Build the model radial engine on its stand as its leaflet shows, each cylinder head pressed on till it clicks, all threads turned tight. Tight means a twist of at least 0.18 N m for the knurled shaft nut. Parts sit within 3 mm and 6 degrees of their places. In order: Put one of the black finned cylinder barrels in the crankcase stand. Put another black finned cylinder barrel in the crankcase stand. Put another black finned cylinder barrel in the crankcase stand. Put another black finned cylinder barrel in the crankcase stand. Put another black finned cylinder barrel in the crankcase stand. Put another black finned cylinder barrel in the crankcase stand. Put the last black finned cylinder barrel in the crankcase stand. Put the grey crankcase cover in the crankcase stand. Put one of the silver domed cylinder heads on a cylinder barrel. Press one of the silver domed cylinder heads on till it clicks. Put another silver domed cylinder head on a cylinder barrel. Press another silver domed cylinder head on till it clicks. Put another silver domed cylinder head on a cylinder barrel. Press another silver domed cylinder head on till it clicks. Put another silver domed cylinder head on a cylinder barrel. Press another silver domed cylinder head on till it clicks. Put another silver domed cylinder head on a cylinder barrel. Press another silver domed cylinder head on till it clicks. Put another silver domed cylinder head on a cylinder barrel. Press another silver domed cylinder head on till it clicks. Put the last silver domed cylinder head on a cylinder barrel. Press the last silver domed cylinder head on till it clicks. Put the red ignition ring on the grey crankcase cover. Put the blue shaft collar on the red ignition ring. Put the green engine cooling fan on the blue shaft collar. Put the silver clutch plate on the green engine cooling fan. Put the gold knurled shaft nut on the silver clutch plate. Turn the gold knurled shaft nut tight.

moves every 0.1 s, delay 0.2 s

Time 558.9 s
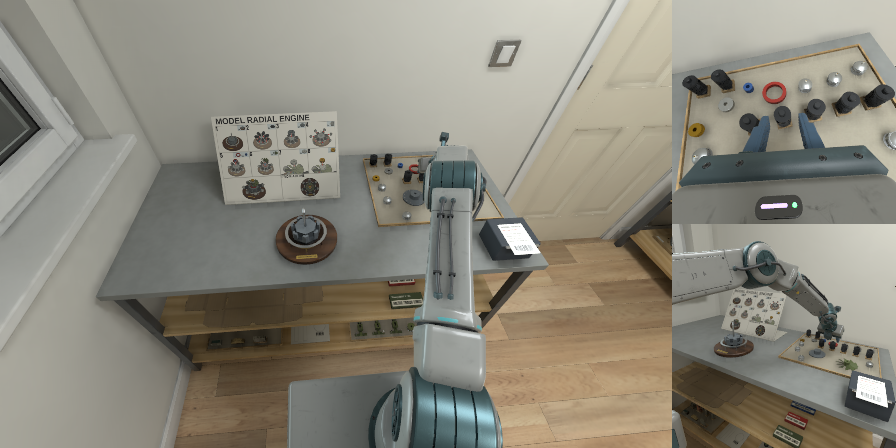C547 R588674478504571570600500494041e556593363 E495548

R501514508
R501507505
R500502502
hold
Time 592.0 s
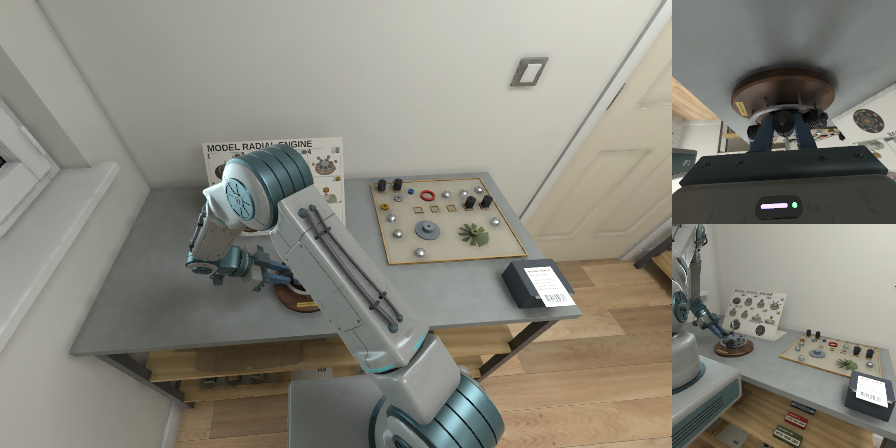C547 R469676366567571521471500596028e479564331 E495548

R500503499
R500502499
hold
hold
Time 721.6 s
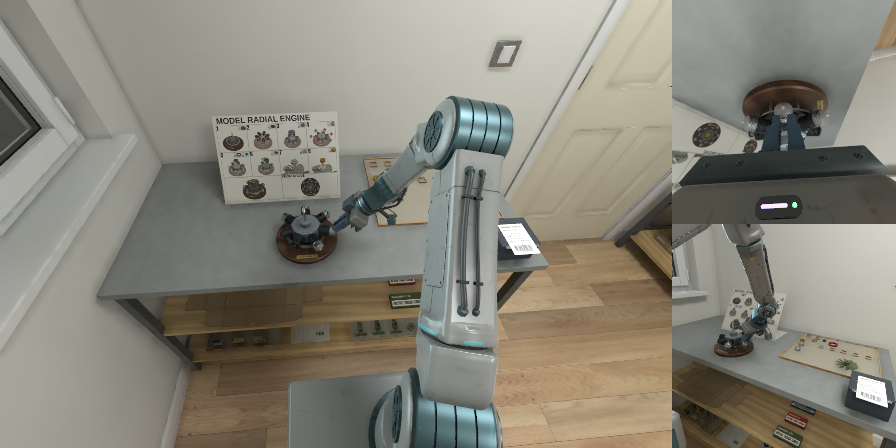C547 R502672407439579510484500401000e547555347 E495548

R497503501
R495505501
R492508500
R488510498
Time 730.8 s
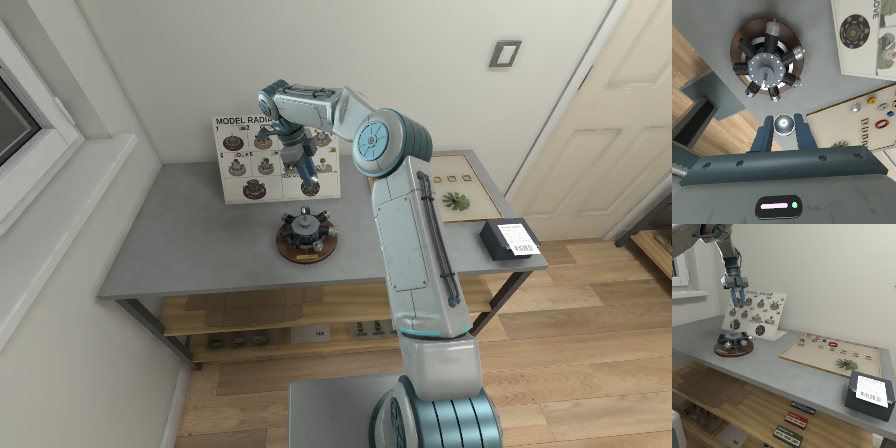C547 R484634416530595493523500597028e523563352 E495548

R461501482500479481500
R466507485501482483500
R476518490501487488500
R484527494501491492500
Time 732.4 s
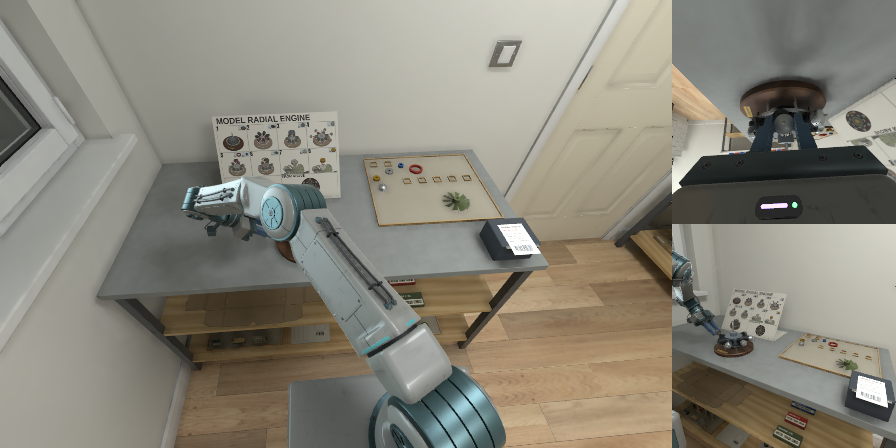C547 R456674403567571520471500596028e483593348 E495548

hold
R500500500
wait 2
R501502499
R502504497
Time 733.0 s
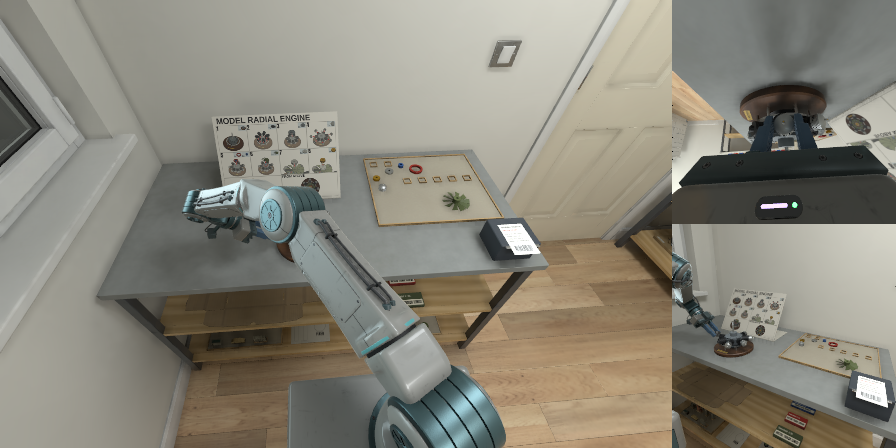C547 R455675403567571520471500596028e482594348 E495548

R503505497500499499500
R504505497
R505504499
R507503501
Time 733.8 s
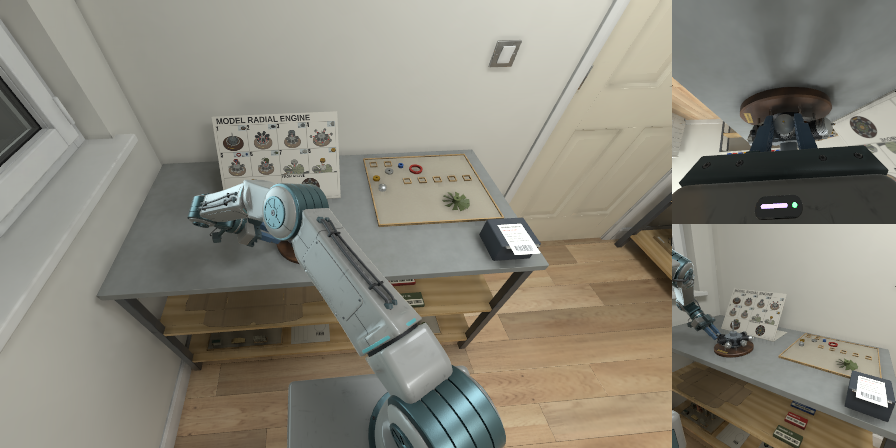C547 R459678403568571521470500596028e484594349 E495548

hold
R501501500500500499500
hold
hold
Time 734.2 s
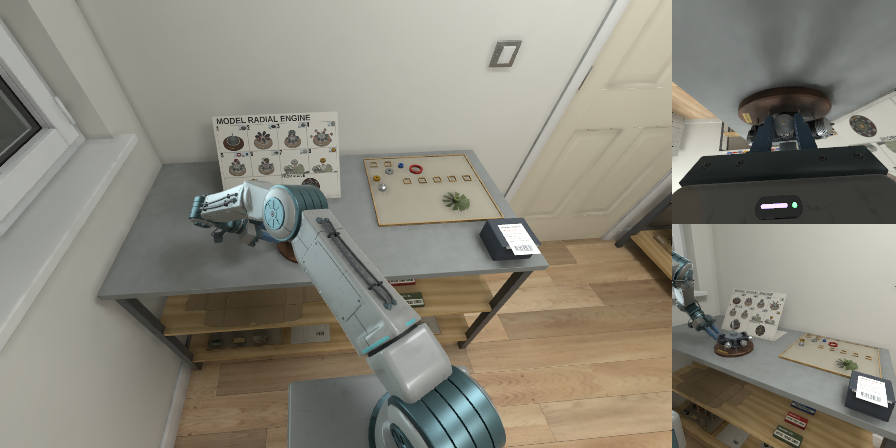C547 R459679403569569521471500596028e483594349 E495548

R501501501500500500510
hold
hold
R499500499
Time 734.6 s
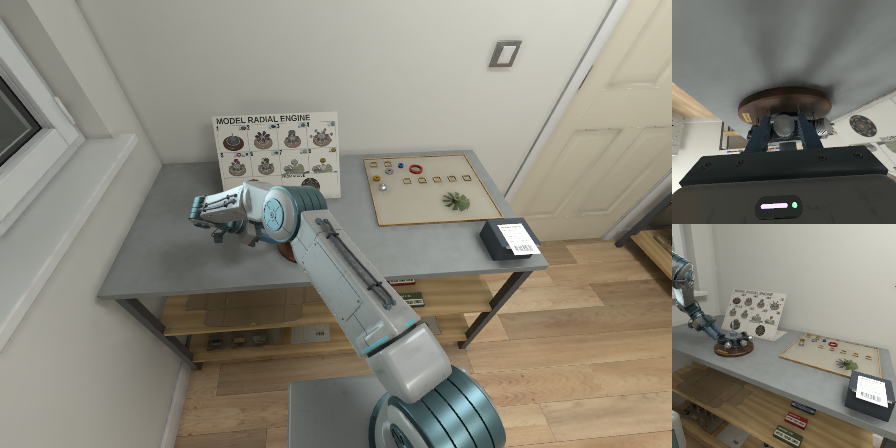C547 R459679403569569521471500596038e483595349 E495548

R499498499500500502500
R496487498498500508500
R494476498496500513500e523470506
R496479498497500510500
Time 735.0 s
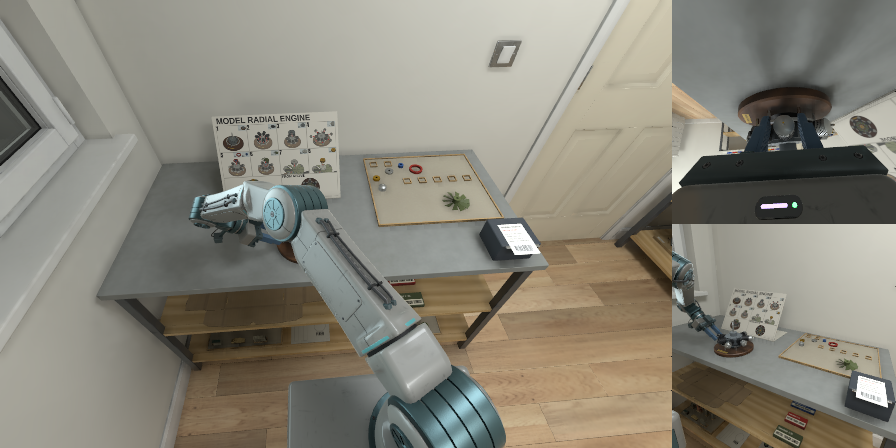C547 R459678403566572521470500596038e485592349 E495548

R498492499498500504500
hold
hold
hold
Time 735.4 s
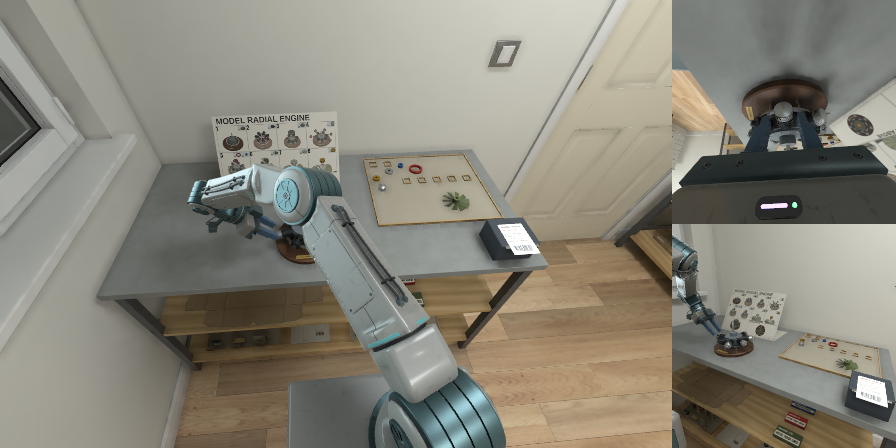C547 R457672403559578518470500596038e490586350 E495548

hold
R501500501
hold
hold
hold
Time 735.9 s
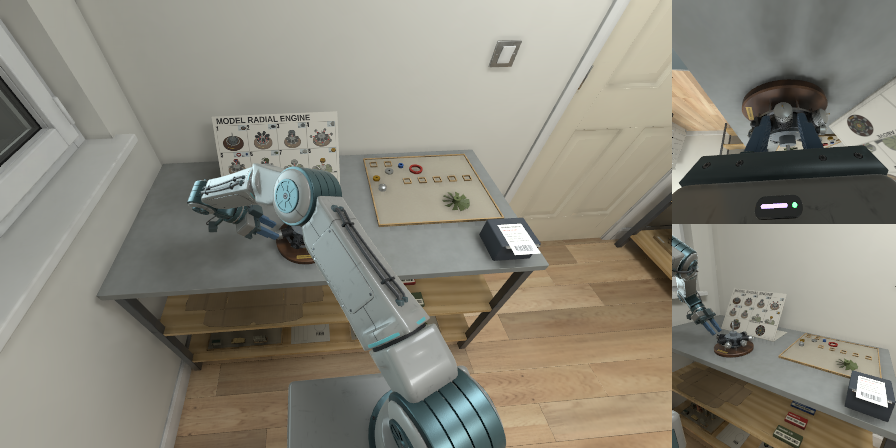C547 R457672403559578518471500596038e490586350 E495548

R500500500500500500461
hold
hold
hold
R501500500
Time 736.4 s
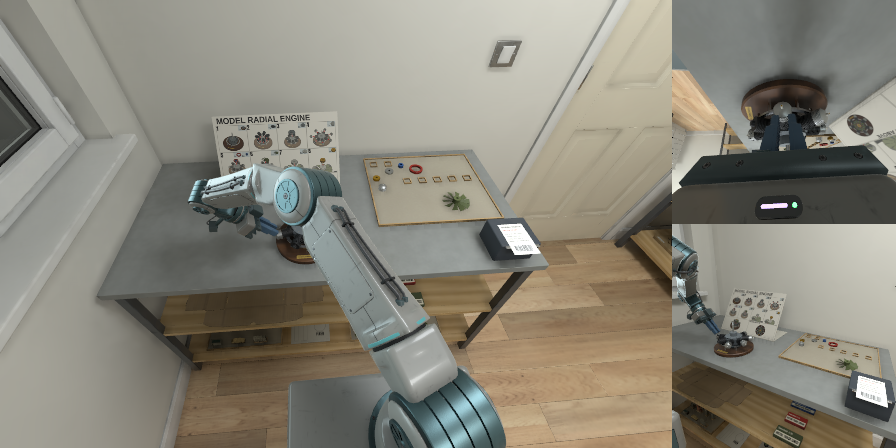C547 R457672403559578518471500596000e489586350 E495548

R502502500
R504505501
R507508503
R510511504
R514515506
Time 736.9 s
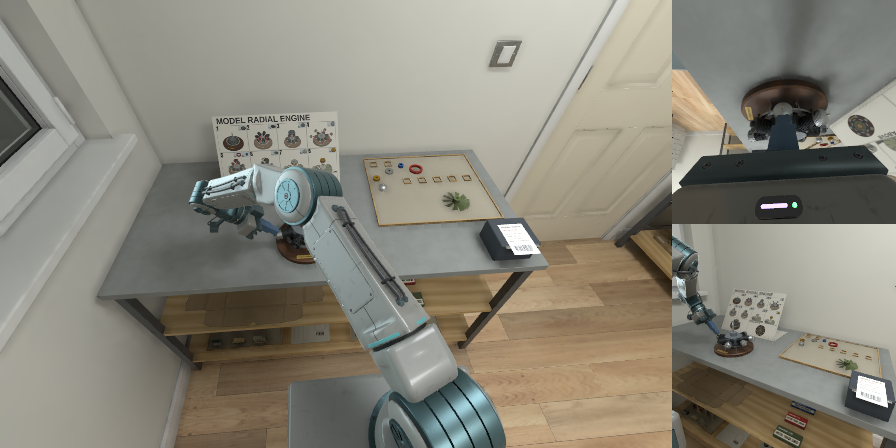C547 R458673403559578518471500596000e490587351 E495548

R518518508
R519518508
R519518508
R519518508
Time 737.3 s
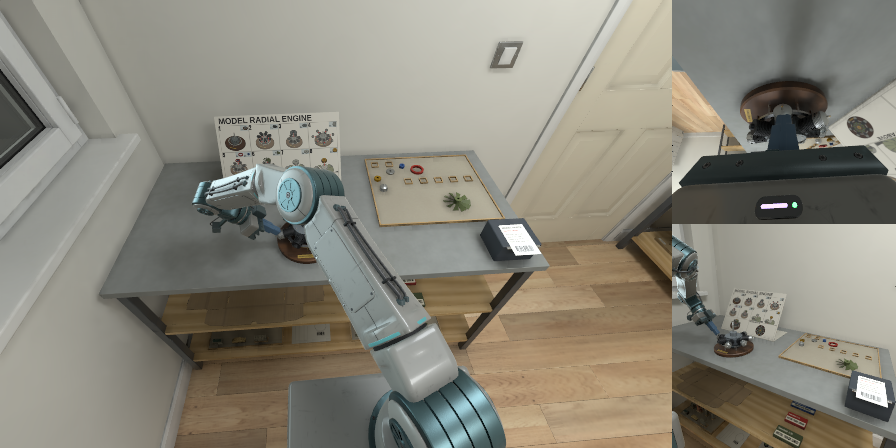C547 R459674405558579519470499595000e491586352 E495548

hold
hold
R518517507
R516515506
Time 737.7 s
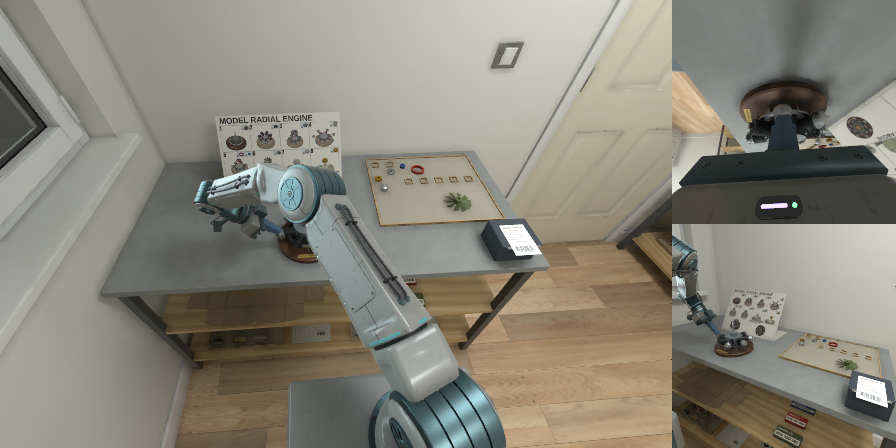C547 R459674405558579519470499595000e492586353 E495548

R512511505500501499500
R507507504
R503499502
R500491501500501500512
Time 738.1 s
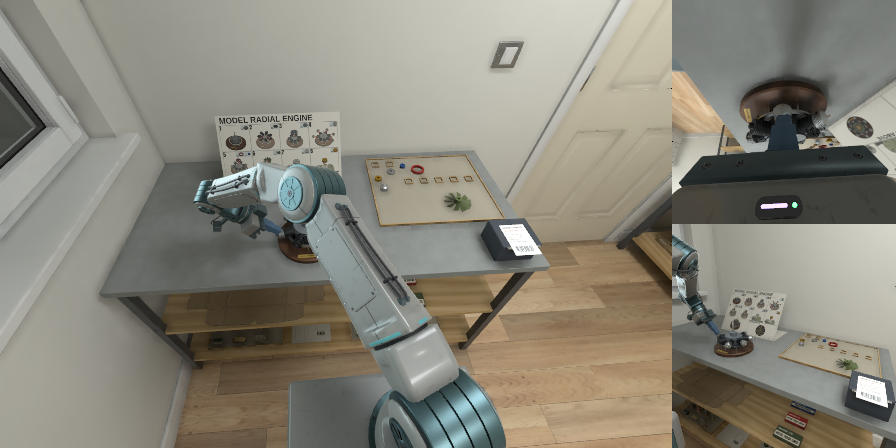C547 R459673404558579519470499595000e491586352 E495548

R502477503500504503500
R505465503499508507529e516480502
R512458507498512511500e527476505
R522459512497516514510e536476507
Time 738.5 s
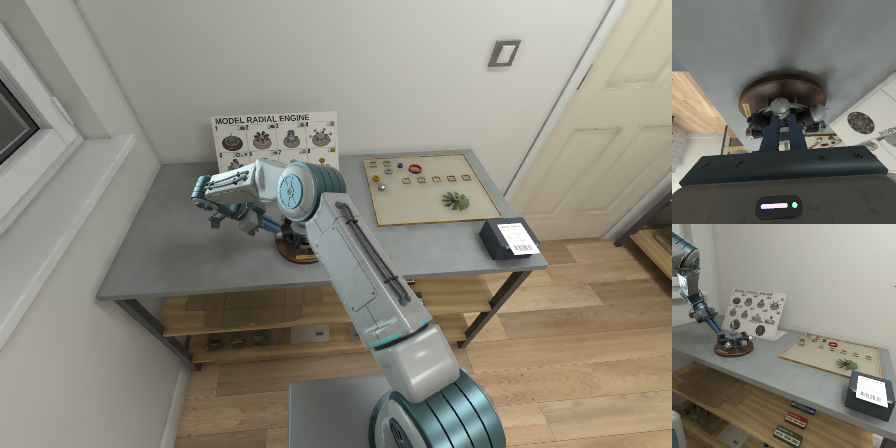C547 R459667404556581516474499597027e494581351 E495548

R530466518498519516500
R535476522499521517500
R539489525500523519500
R542497527502524520500
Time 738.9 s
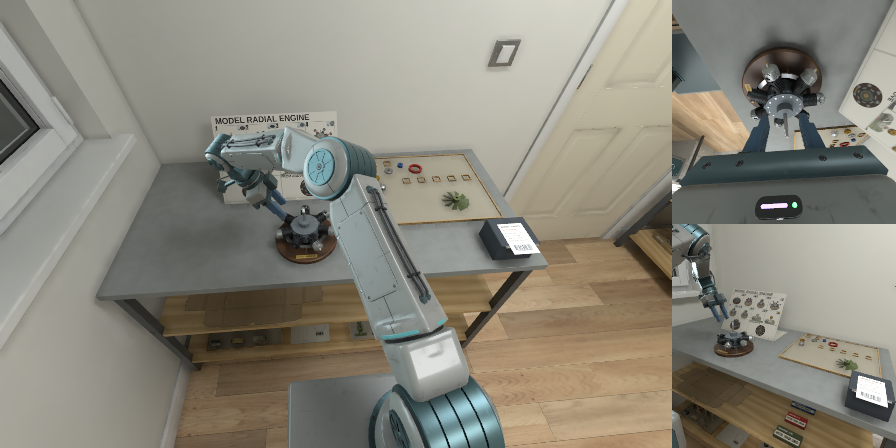C547 R468651410541591502498498600042e510572354 E495548

R544501529504524520500
R544501530505524519500
R543501531507523519500e554497501
R543501532509523518500
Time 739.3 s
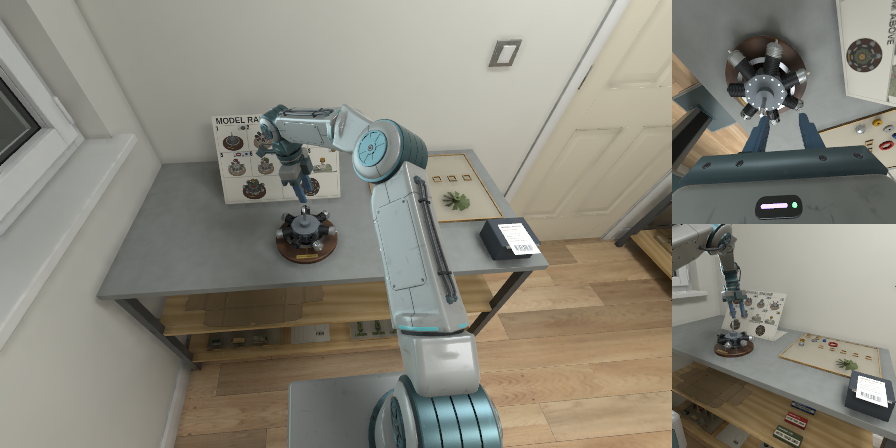C547 R483650420517598496528499596042e526569356 E495548

R544500532510524517500
R544500533512524516500
R544500533514523515500
R545499534515523514500
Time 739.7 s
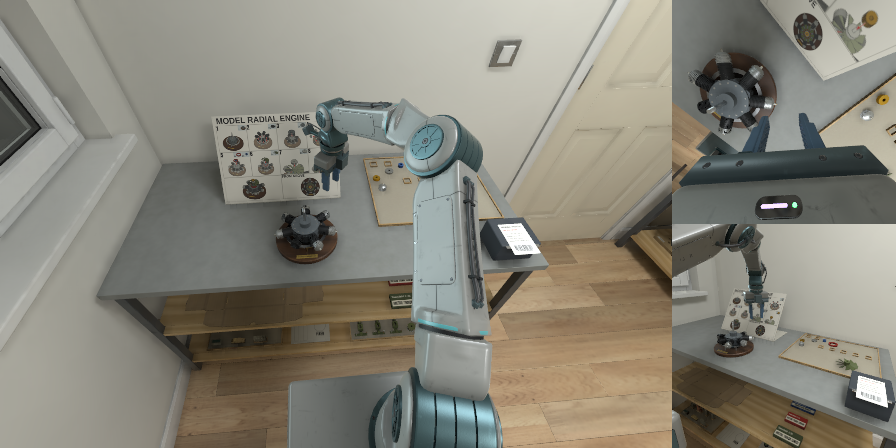C547 R501650433492599506559499581042e547567355 E495548

R545497534516524513500
R546498535517524512500
R546499534517523510500e521498492
R544502532517521508500
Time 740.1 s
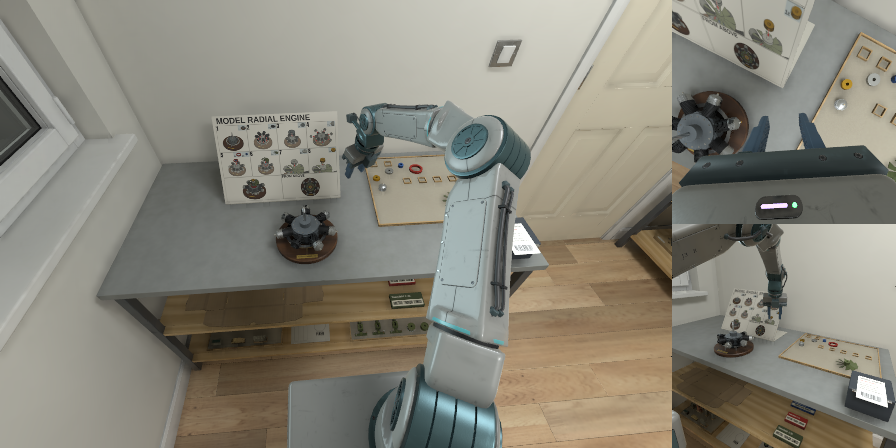C547 R522649449479591535585499552042e564565350 E495548

R537509527515518506500
R528518520511514503500
R518527514507509502500
R513534510505506501500
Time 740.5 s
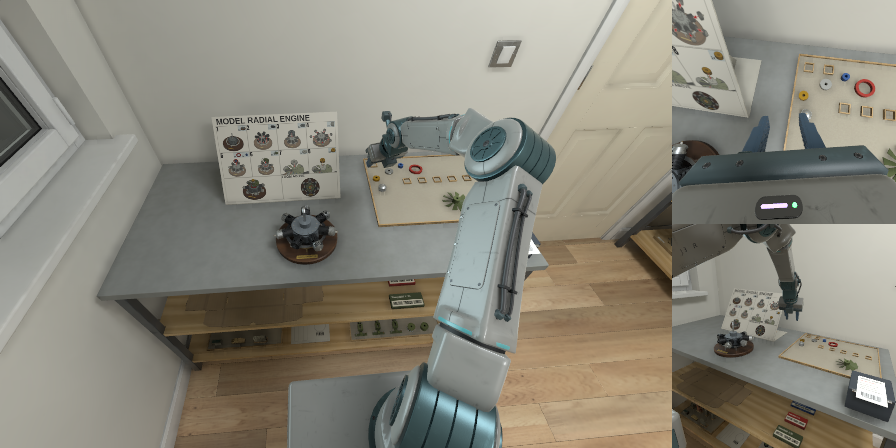C547 R538651460483580558596500528042e567565349 E495548

R510537507504505500500
R509536506504504500500
R508534506504504500500
R509532506503504500500
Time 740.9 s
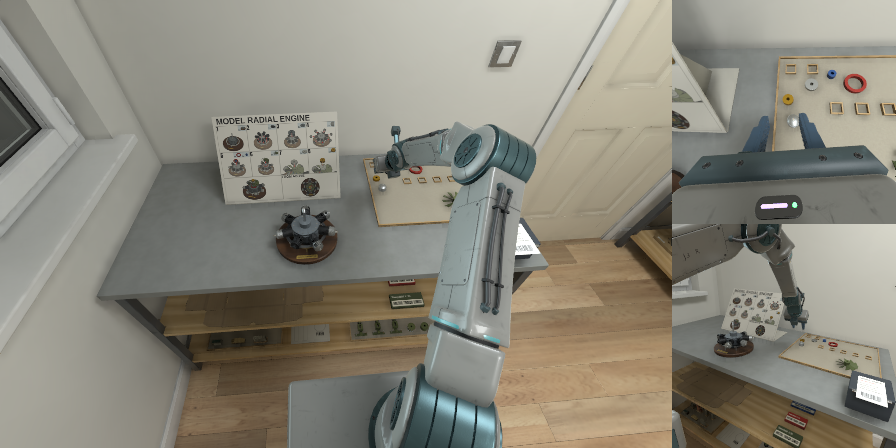C547 R544664465488575565598500517042e563571353 E495548

R506524505503503500500
R504516503
R503507501501501500500
hold
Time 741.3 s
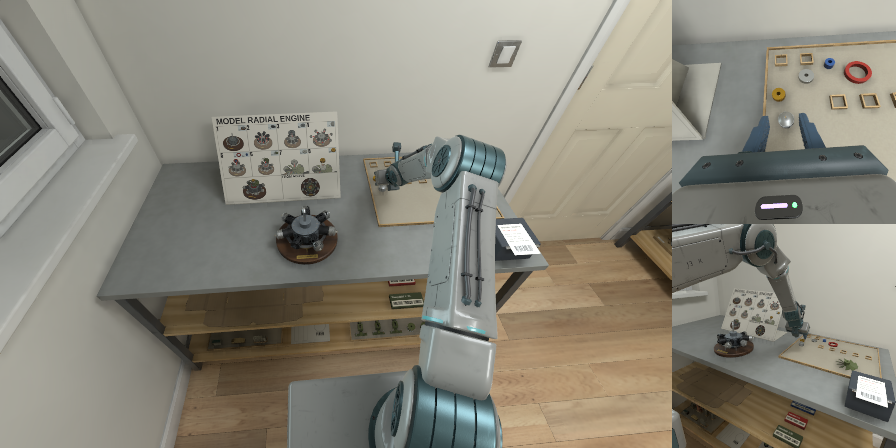C547 R548677467491571570599500512042e557578358 E495548

hold
hold
hold
R499505502
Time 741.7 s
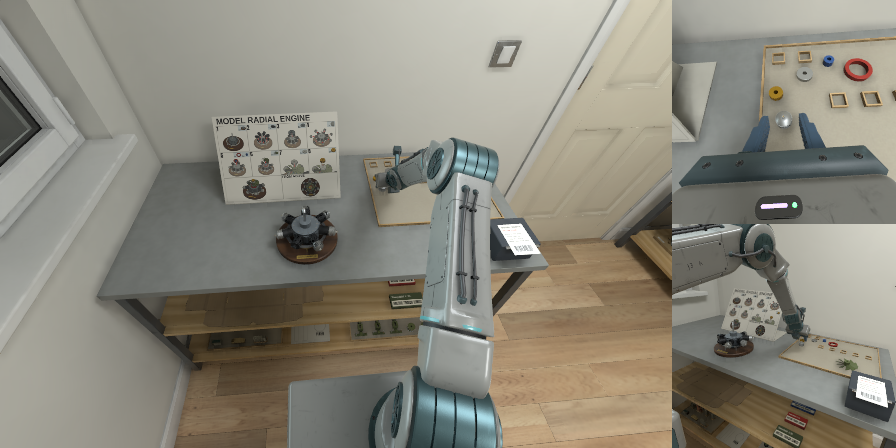C547 R548678467492571570599500512042e556579359 E495548

R499510505
R498517509
R498519511
R499516509
R500509506
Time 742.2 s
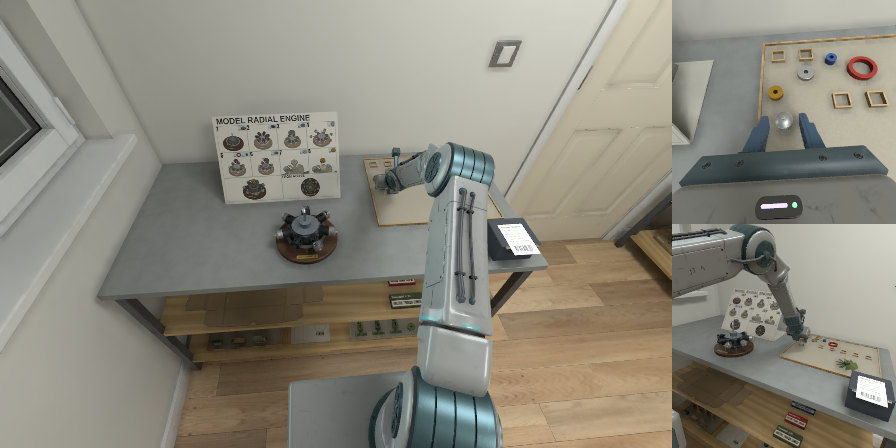C547 R548682469492571570599500512042e556583360 E495548

R500503503
hold
hold
R500500500500500500460
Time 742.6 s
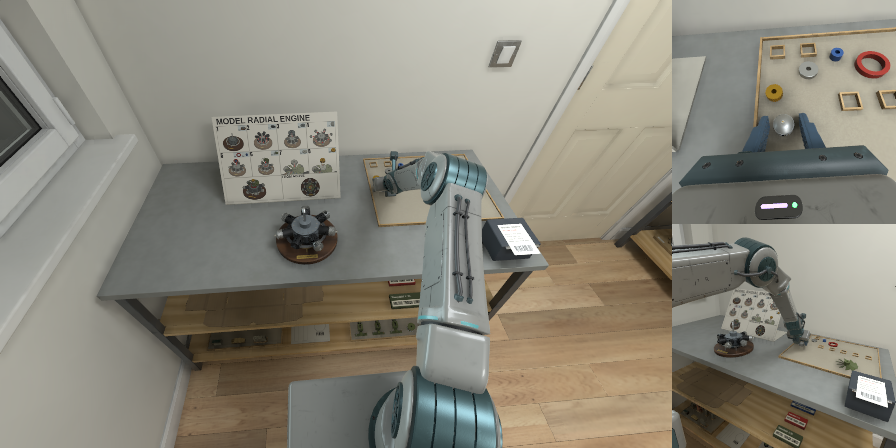C547 R547687472492571570599500512042e556589362 E495548

R500500500500500500460
R501500500500500500471
hold
hold
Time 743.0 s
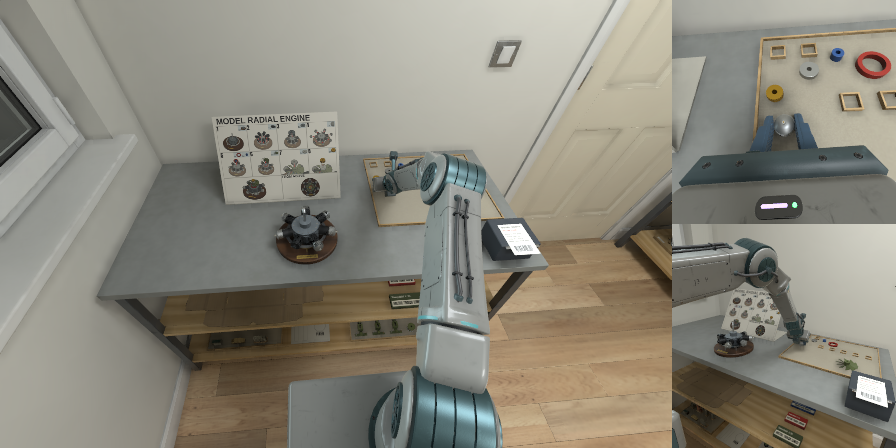C547 R547687472492571570599500512029e556589362 E495548

hold
R500498500
R499494499
R498483498499499500500
R497472496498497500500
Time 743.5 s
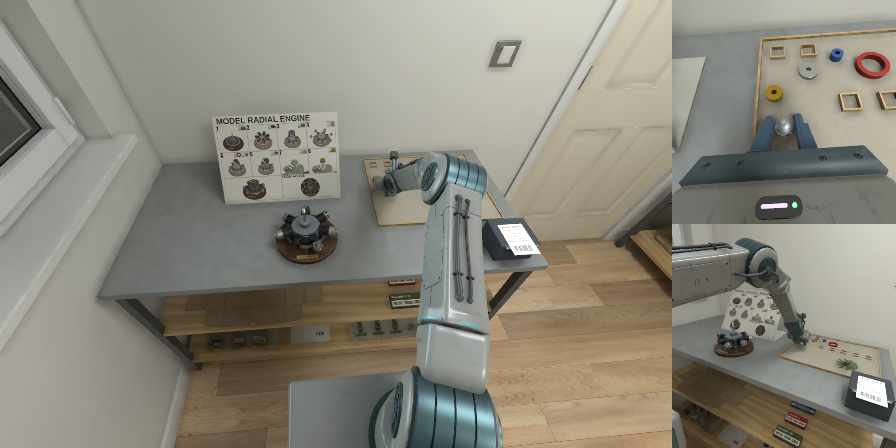C547 R547686472492571570599500512029e556589362 E495548

R496459491496493499500
R492450486494490499500
R490444483493487498500
R489442482492486498500
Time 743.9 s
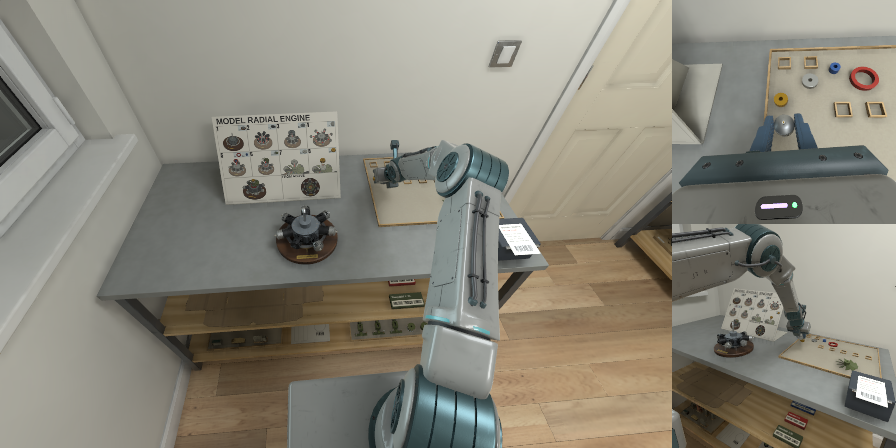C547 R546674469488574567598500518029e561582358 E495548

R489442482492486497500e523483482
R488442481491485497500e515484484
R487448477491484496500e508484487
R484455473490483496500
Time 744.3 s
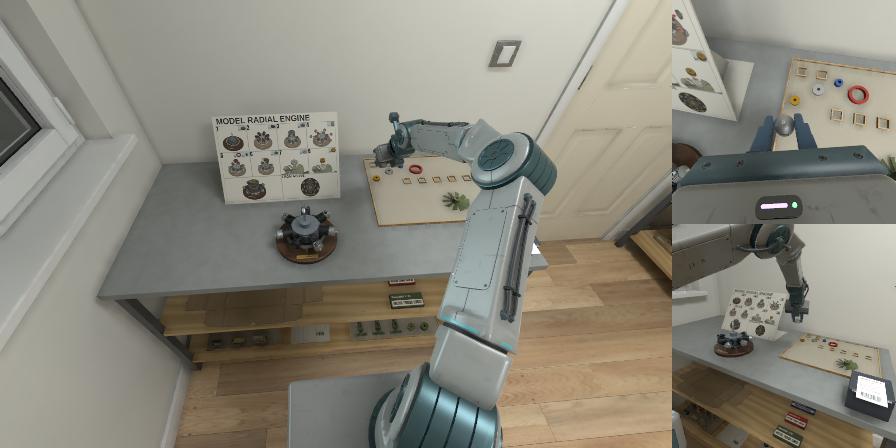C547 R541647462478582554592499539029e574571349 E495548

R479471464489480494500
R476485457488476492500
R474496451488474490500
R473501448488473488500
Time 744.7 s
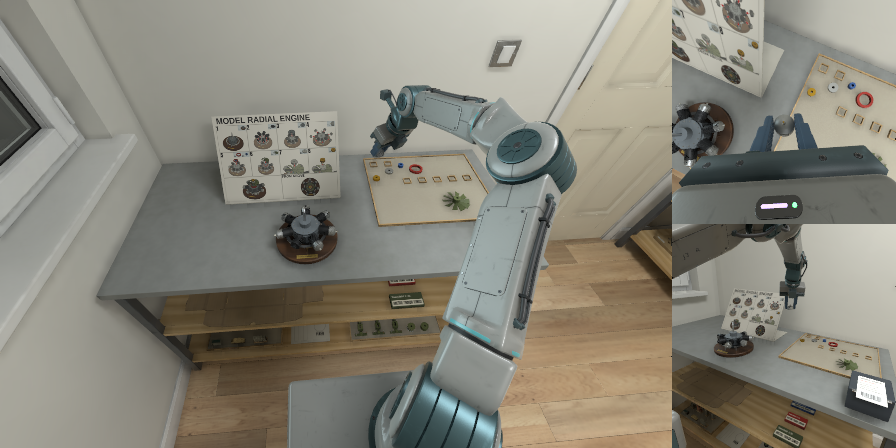C547 R534634450473589537581499559029e574565346 E495548

R472502447489473487500e490487496
R472502447490473486500
R474502448491473485500
R475502449493473484500
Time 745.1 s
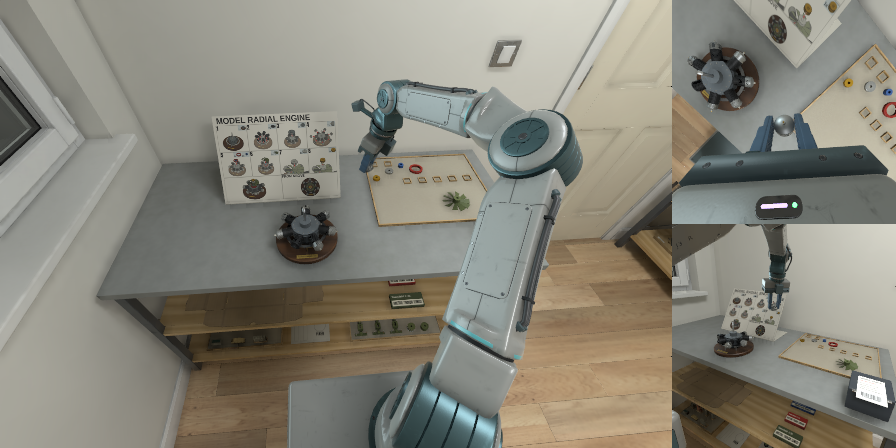C547 R522633427481597512549499587029e570558342 E495548

R475501452495473484500
R478500457496476486500e482485494
R483500467497482489500e487490496
R490500479498488493500
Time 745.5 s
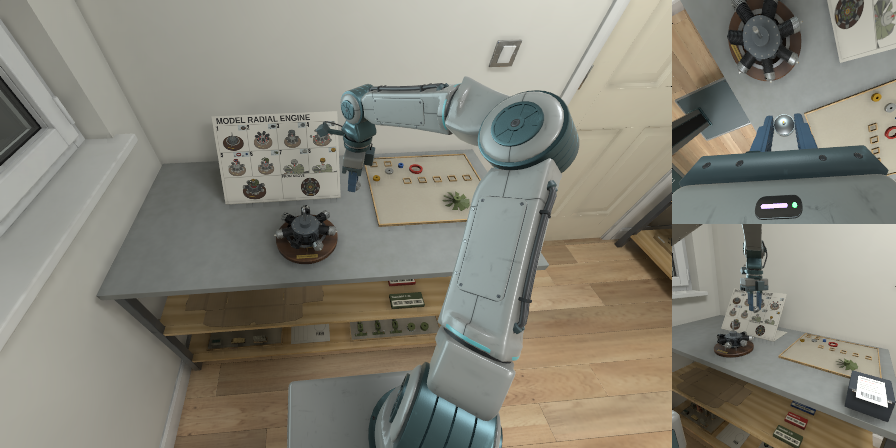C547 R513634409498600502517499599029e564551340 E495548

R495500490499494496500
hold
R500500499500500500500
R500500500
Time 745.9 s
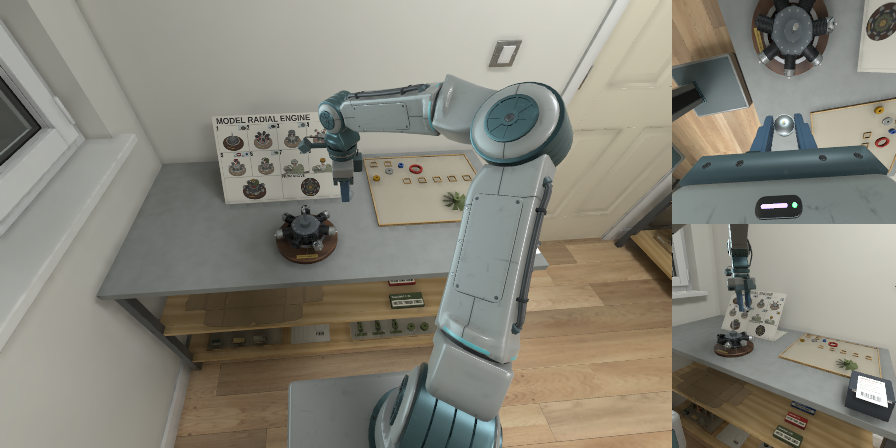C547 R509634402507600500502500600029e560548339 E495548

R500500500 B501500500
B508500500
B522500500
B538500499
